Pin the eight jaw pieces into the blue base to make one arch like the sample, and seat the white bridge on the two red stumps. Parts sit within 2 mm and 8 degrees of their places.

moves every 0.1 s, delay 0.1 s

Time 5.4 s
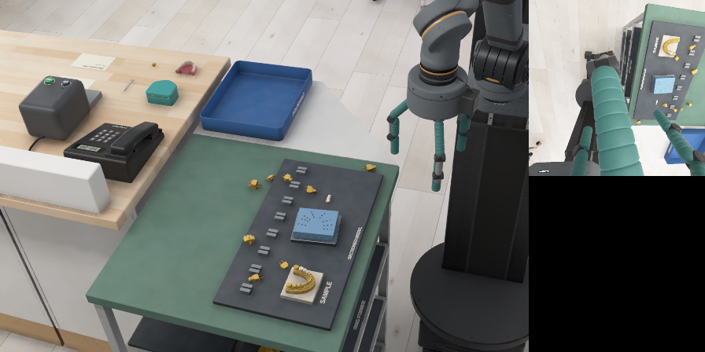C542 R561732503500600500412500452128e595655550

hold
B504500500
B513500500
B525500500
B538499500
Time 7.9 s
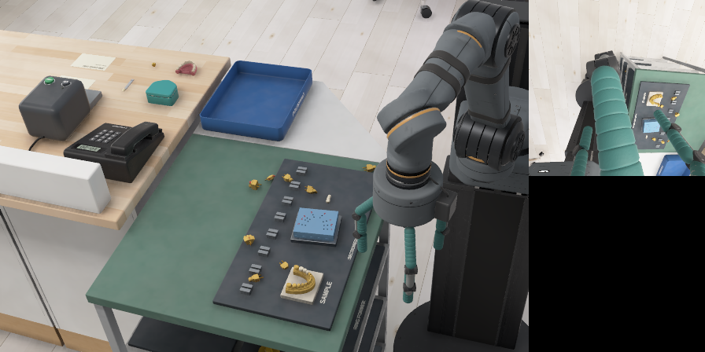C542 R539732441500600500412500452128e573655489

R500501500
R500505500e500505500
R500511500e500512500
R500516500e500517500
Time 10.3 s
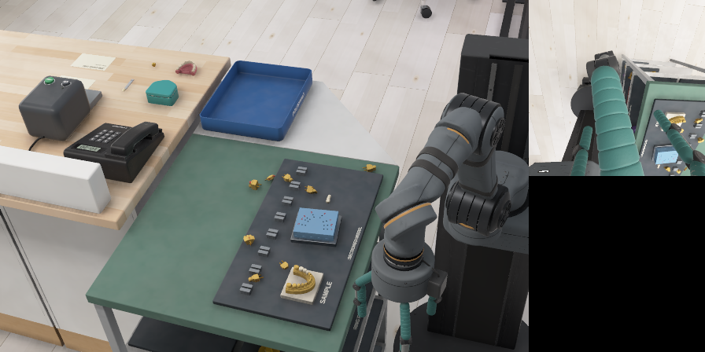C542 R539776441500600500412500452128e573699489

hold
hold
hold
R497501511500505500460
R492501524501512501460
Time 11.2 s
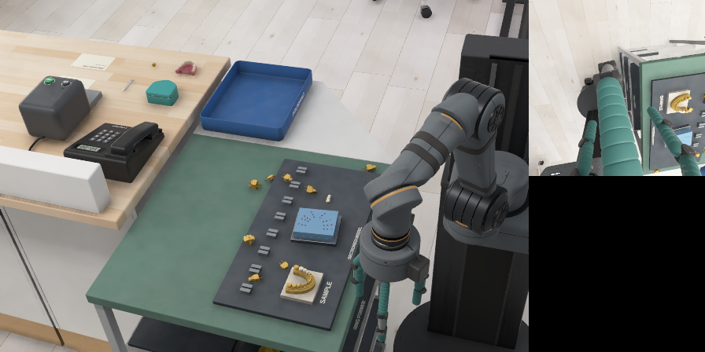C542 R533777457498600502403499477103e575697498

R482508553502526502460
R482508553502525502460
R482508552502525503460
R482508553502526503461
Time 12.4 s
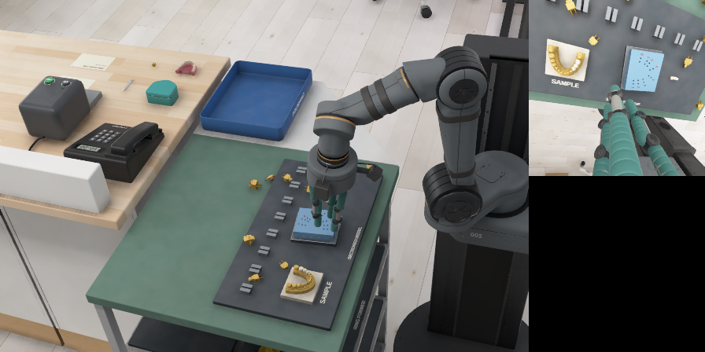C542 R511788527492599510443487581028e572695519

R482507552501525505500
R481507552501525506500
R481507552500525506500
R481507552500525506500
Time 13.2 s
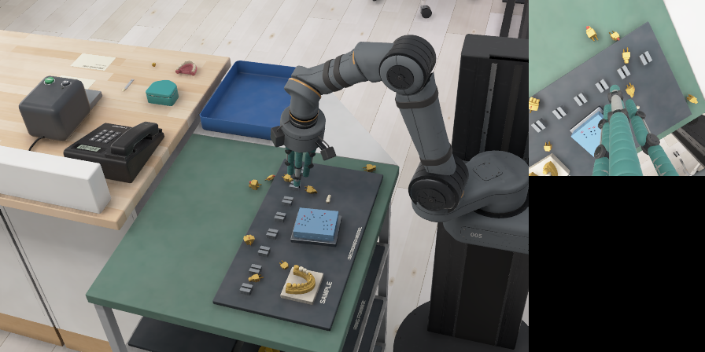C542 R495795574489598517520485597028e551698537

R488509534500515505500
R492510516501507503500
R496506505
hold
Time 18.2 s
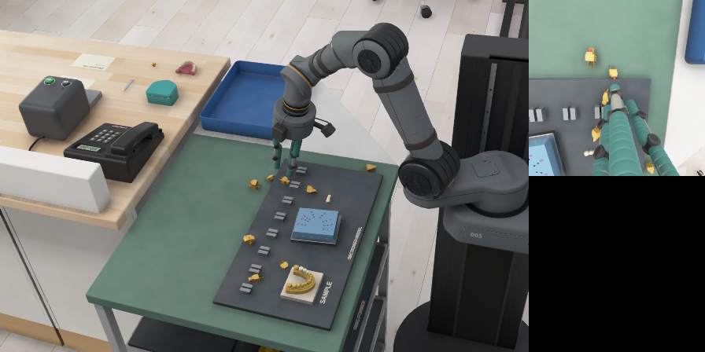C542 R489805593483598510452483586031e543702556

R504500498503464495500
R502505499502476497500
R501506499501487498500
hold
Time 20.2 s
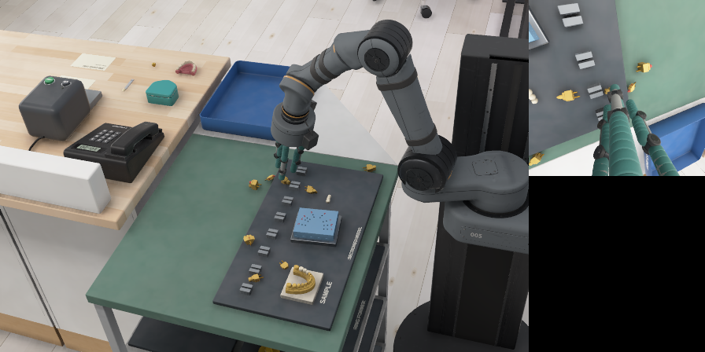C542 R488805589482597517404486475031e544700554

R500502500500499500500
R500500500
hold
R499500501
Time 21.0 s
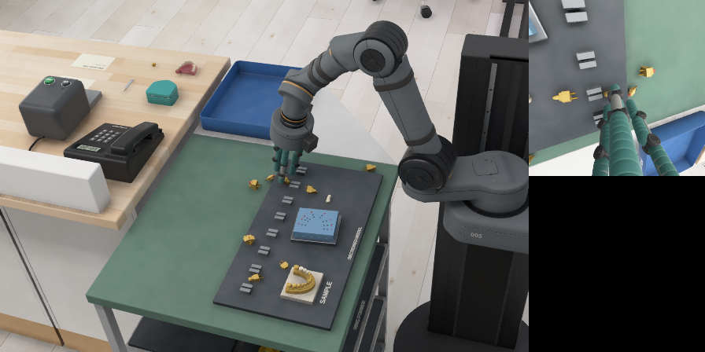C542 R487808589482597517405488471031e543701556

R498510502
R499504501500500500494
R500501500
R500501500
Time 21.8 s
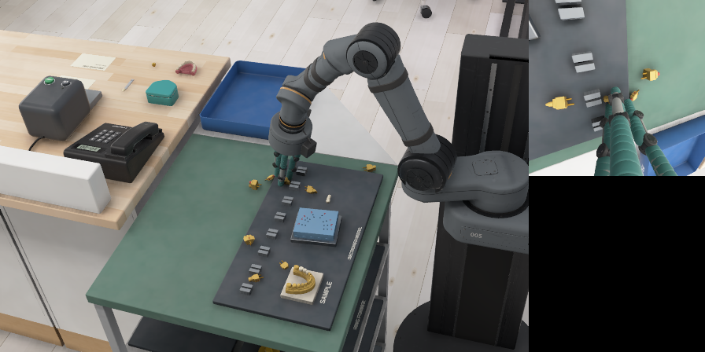C542 R486812590482597517405488471021e539702557

R500494500
R500488501500497500500
R502486505500485500500
R503489508500474500500
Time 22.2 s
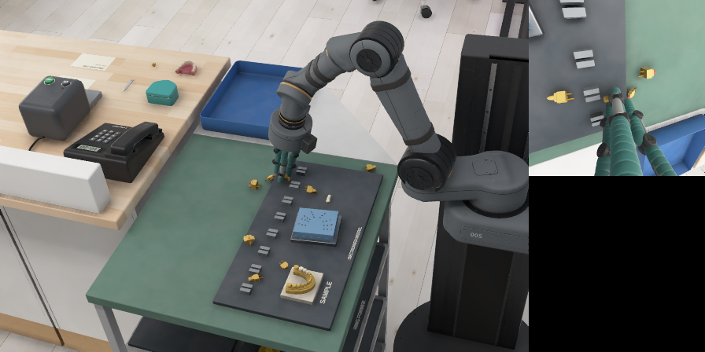C542 R486808590481597516407488465020e541701557

R503501508499477500500
R501512505499486500500
R500514501500494500500
R500510500
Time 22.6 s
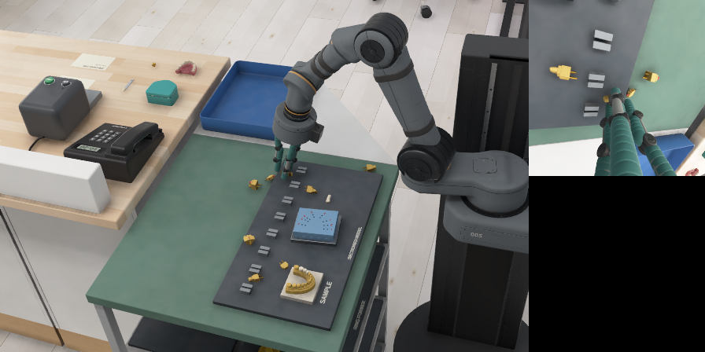C542 R487810593478597510421488440020e544701563

R501505500500500501500
Re501500505
R500500500
hold
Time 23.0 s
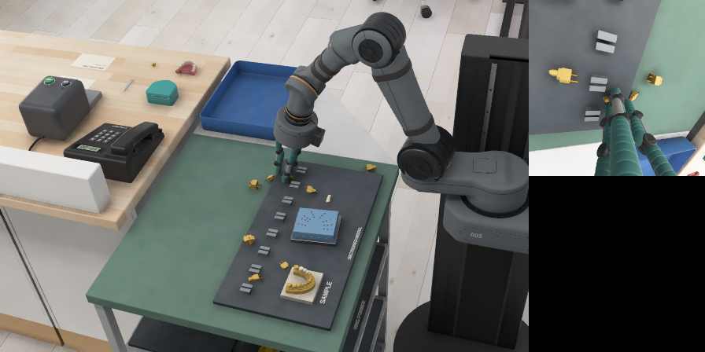C542 R487812593477597510421488440020e543701565

R500500500500500500510
R500500500500500500508
hold
hold
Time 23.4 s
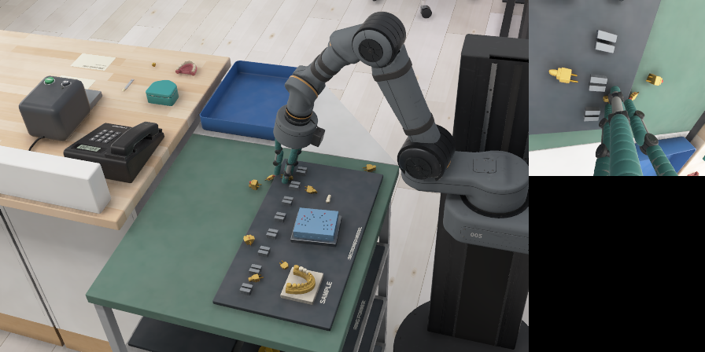C542 R487812593477597510421488440027e543701565

R500499500
R500494500
R500489500499503500500
R503487499496516500500e507497499
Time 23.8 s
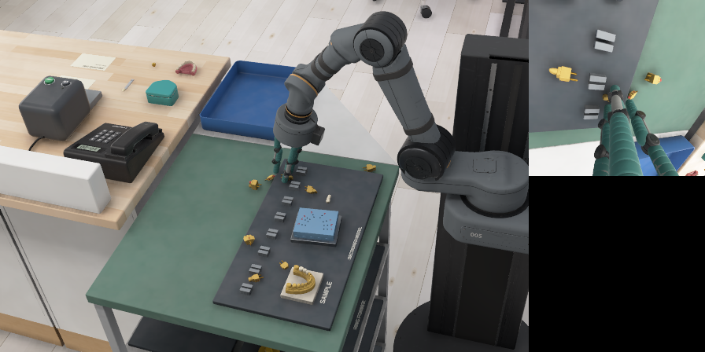C542 R487810593477597510421487440028e544701565

R506488497492530500503
R507491497490537499500
R507494497490539499500
R506497497491540499500
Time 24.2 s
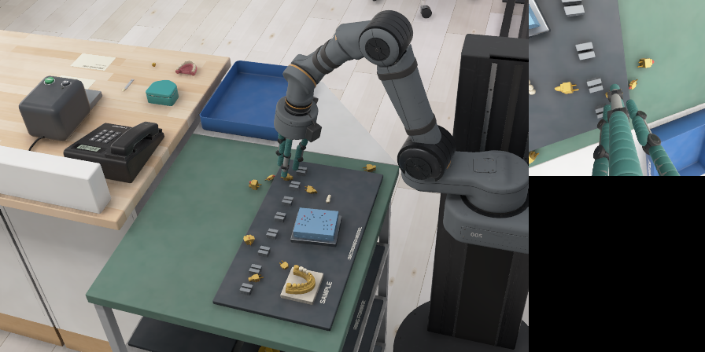C542 R490805592482598507403483484031e546699563

R506498497492538499500
R504502498495527499500
R502505500497515499500
R500504500
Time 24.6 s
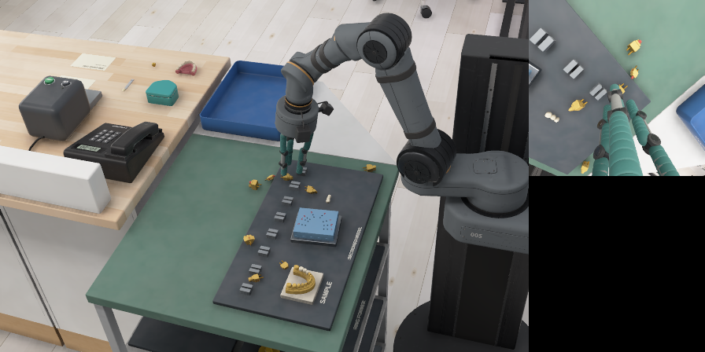C542 R492805591486599505407485532031e545700562

R500502500500502500500
hold
hold
R499503501499500497500
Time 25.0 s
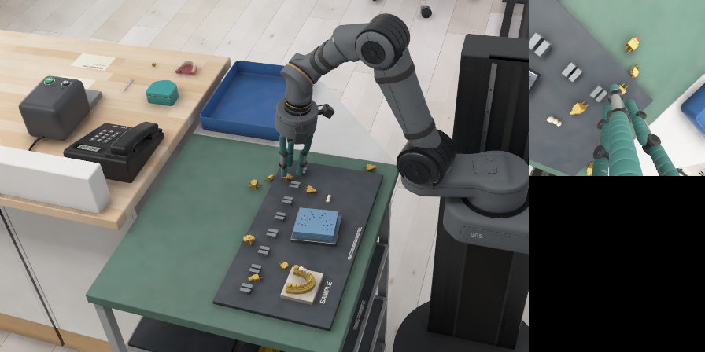C542 R492806591486599505408485536031e544700562

R498507501498500494500
R497513501498500495500
R498515500
R499511500
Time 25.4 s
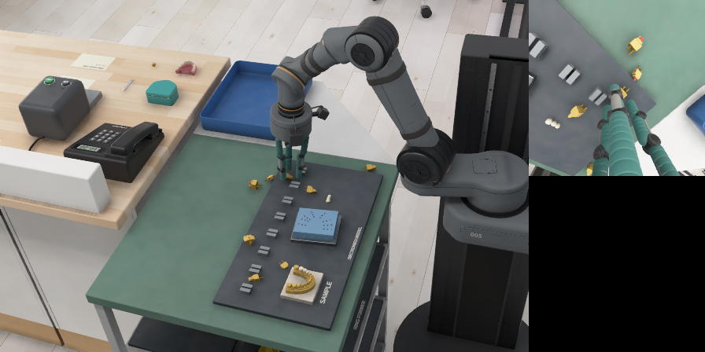C542 R491810591492600503407492536031e539703565

R500505500500500500500
hold
hold
R500500500500500500494
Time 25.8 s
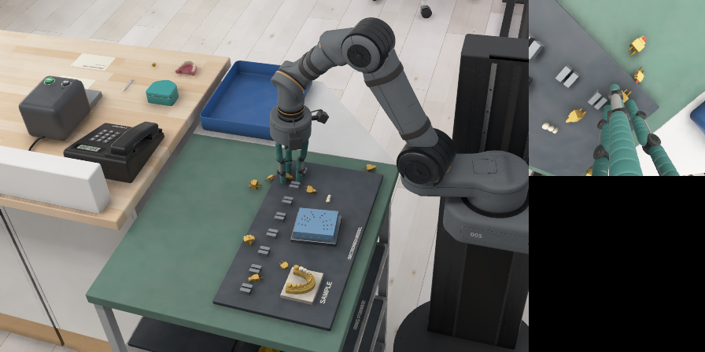C542 R491812591493600503407492536031e538704565

R500501500
hold
hold
R500500500500500500493
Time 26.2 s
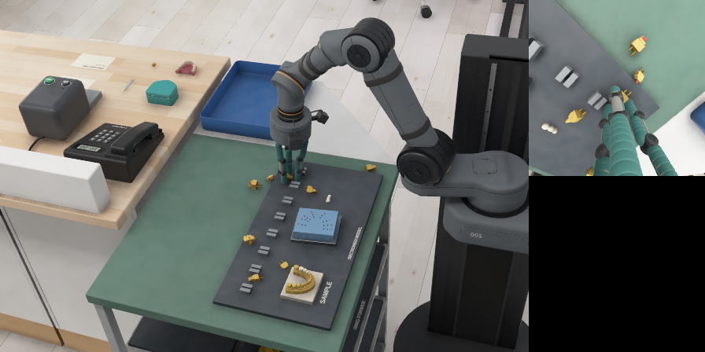C542 R491812591493600503407492536025e538704566

hold
hold
hold
R500499500500500500494
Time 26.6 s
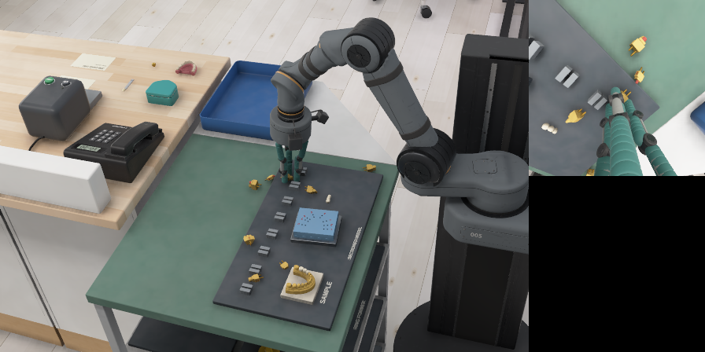C542 R491812591493600503407492536020e538704566

R500495500
R500491500
R500489500
R500489500500500500505
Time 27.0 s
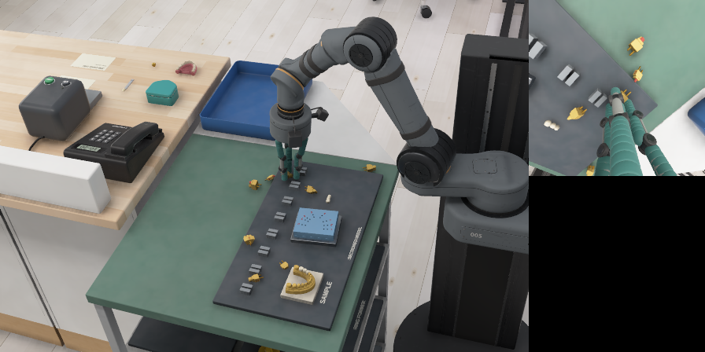C542 R491810591493600503407492536020e538703565

R500494500
hold
R500500500
hold
hold
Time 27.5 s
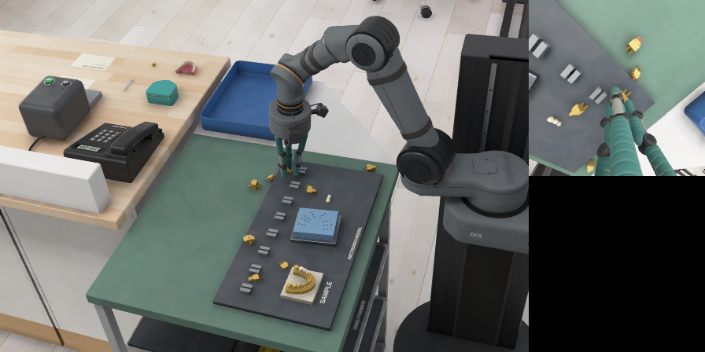C542 R491807591493600503407492536020e540703564

hold
R500497498496505501500
R500494496490511503500
R500494493483517504500
R500496491477523505500
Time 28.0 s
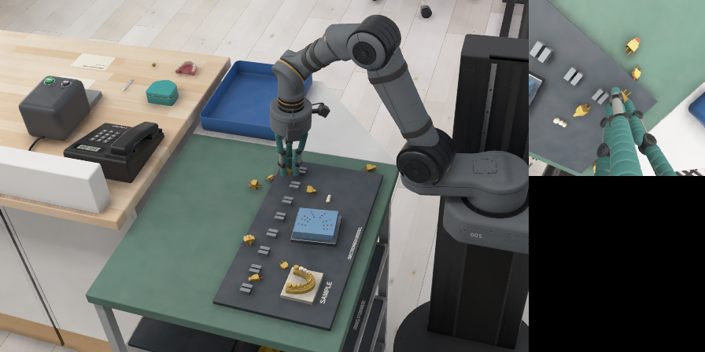C542 R491806590491600497411493544020e541702566

R500496489474525503500
R500496488472525501500
R499497488471524499500
R499497488470523497500
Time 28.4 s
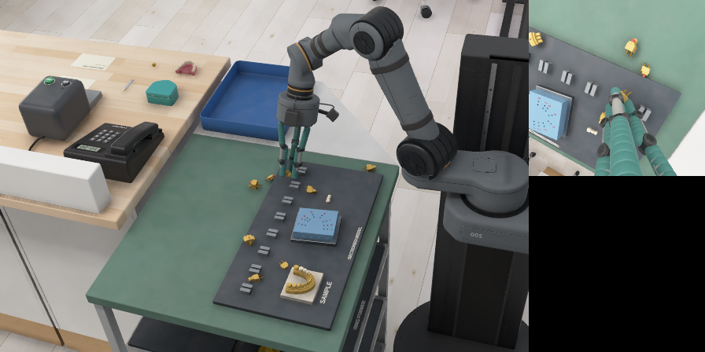C542 R491804586479592467432511573020e543704577

R499497489470522495500
R499497489470520493500
R499498487469518490500
R499498487468517489500
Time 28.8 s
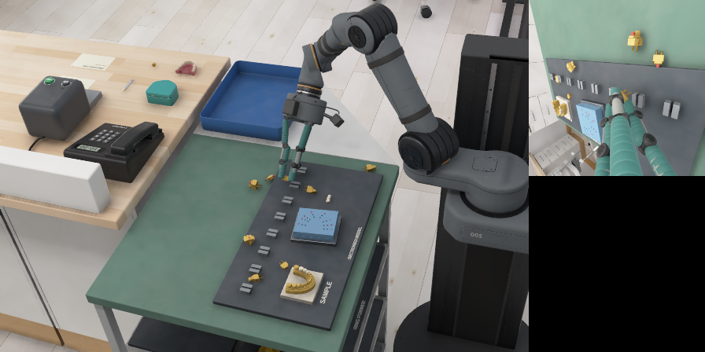C542 R490803581469572438461550577020e542711593

R499498488468515488500
R500498488468512486500
R499500487468509485500e488540525
R498502488471508485500e488542519
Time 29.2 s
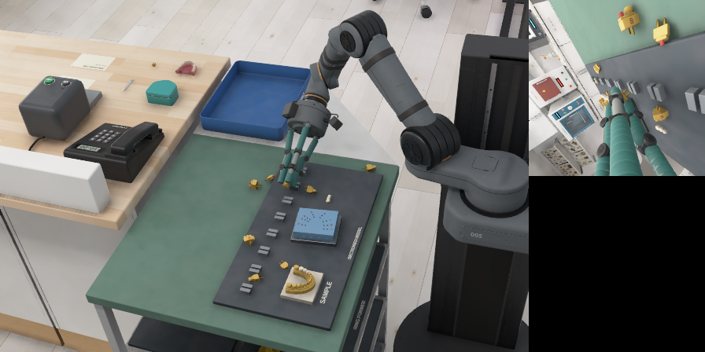C542 R490802575463542417489587549020e538724608

R499505491480505490500
R501507496491502496500
R501505499498500499500
hold
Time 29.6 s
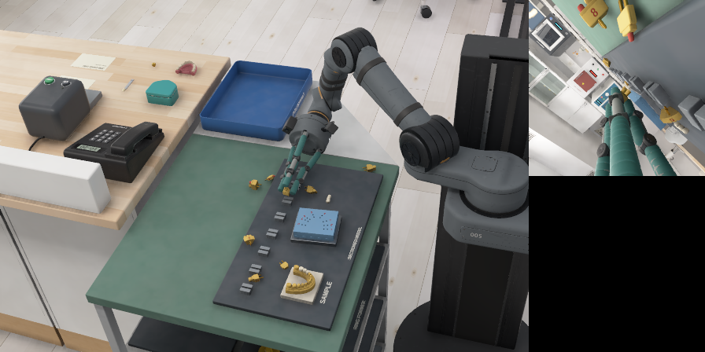C542 R489804572461520410505598519020e535738614

hold
hold
hold
hold
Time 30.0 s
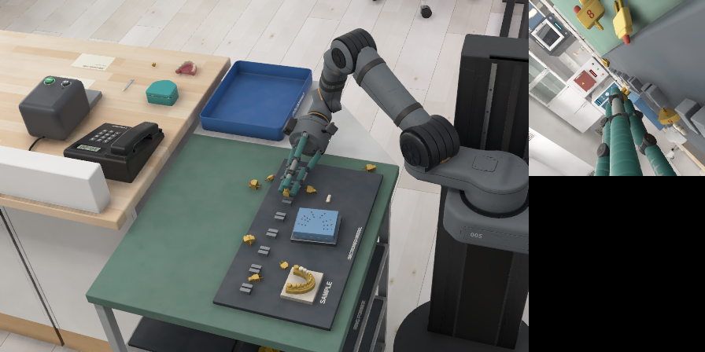C542 R489804571462520410505598520020e534738614

hold
R500501500500501500500
R500503500500502499500
R500504500500502499500
R500504500500502499500
R499504501
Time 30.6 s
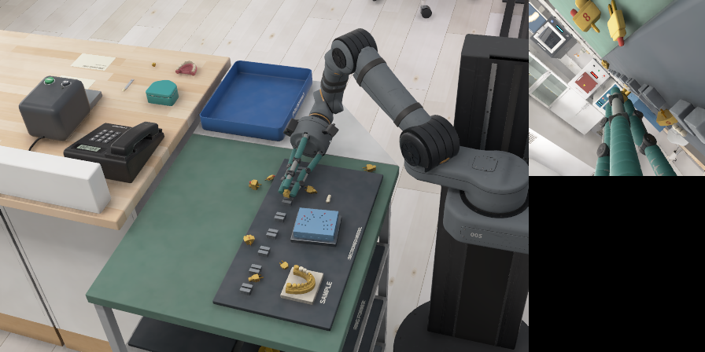C542 R489805571460520411507598519020e535738615

R500503501
R500503500
R500504500
R500505500
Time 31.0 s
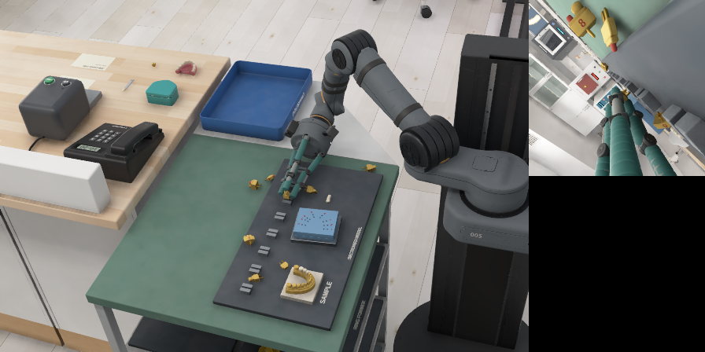C542 R489807572459521411507598519020e535739615

R500505500
R500503500
hold
hold
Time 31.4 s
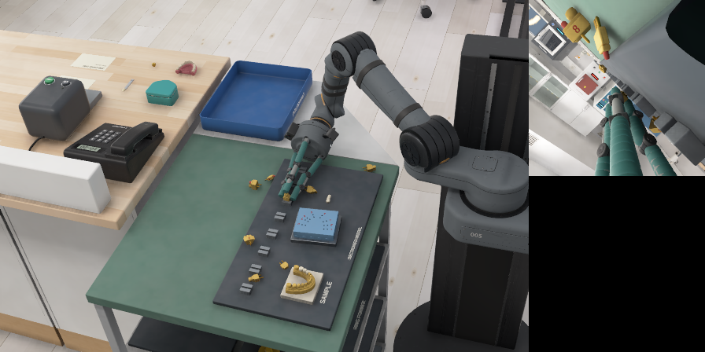C542 R489808572459520411507598519020e534741616

R500500500500500500510
R500500500500500500507
hold
hold
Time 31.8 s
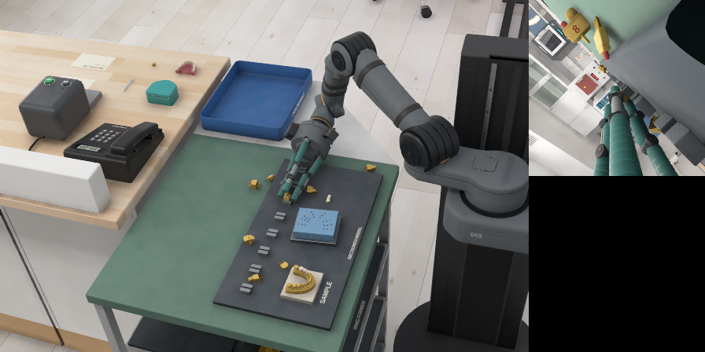C542 R489808572459521411507598519027e534741616

hold
hold
R500496500
R500490500
R500486500503501495500
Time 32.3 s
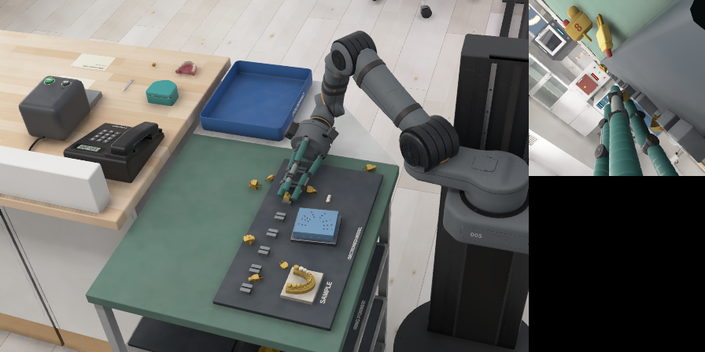C542 R489807572459521411507598519027e534740615

R501484500508503487500
R501487500513505479500
R501493501516508474500
R500497501518510472500
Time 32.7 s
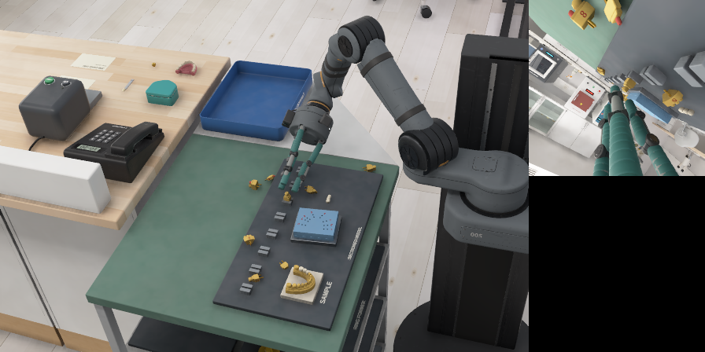C542 R490801572461543418532589532027e538725606

R500499501519512472500
R500500500519514473500
R500500500520516475500
R500500501522517477500
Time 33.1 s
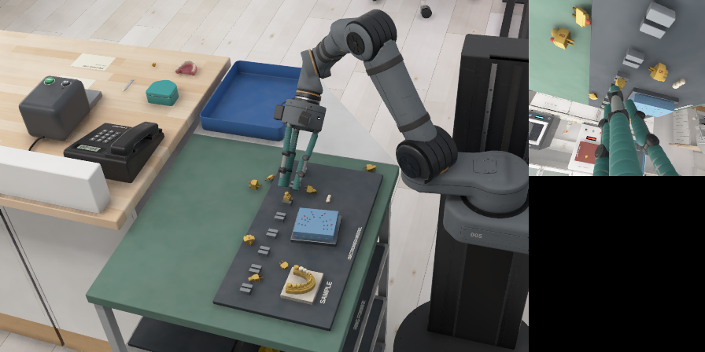C542 R490801572473577442571557542027e541709583

R500500500522518479500
R499501499523520481500
R499502499524521483500
R499502500522518486500
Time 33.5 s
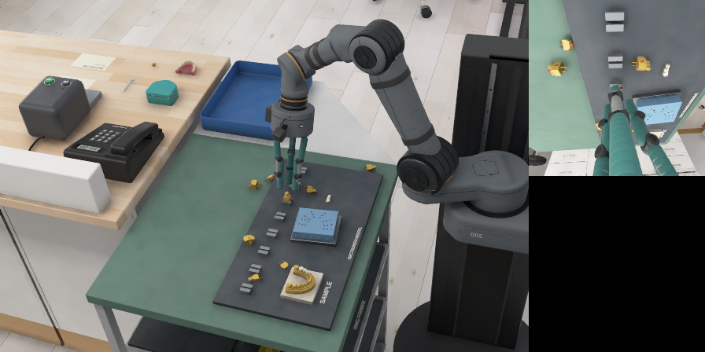C542 R490801572488597478594518530027e541703561

R499503500517514490500
R500503500510509495500
R501502500504504498500
hold
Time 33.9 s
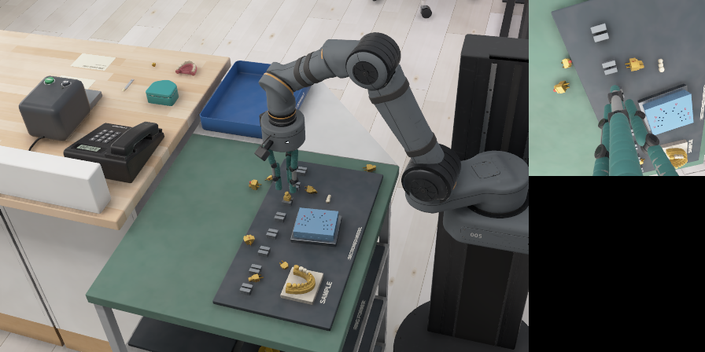C542 R489802572499600499599501514027e538703549

hold
hold
R500504500500500499500
R500509500
R499514499500501499500
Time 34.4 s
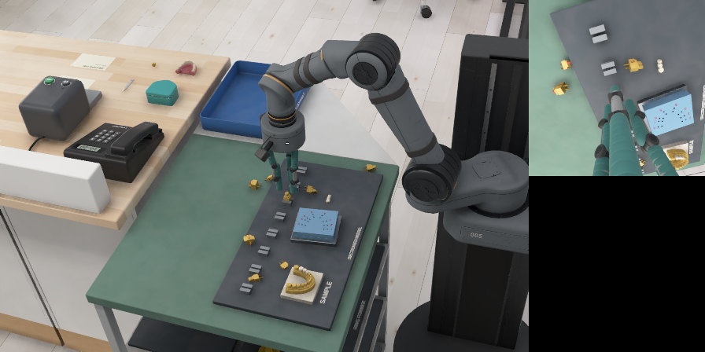C542 R490803572500600500599500514027e538703549

R500517499
R500513500
R500506500
R500502500
